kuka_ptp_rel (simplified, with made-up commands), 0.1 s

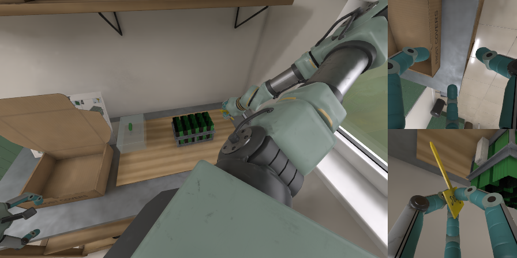R joints 37 120 -90 126 14 -32 42, 236 -638 192, 51 -37 -78, 69 71 12, 0, tips 0 -5 147, 10 6 145, -6 5 147. L joints 74 38 -75 116 100 -105 98, 506 126 217, 29 -15 -95, -94 13 -31, 75, tips 0 46 147, 39 -23 147, -39 -23 147. Torso joints 473. Base. Head -57 48. Camera 67 -68 688, 36 -56 -74, -84 -55 0

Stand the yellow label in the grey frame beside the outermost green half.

R: PTP_REL {A1 4.19, A2 -1.97, A3 -2.88, A4 1.63, A5 0.73, A6 -8.13, A7 8.22}
R: GRIP(0.0)
L: GRIP(75.1)
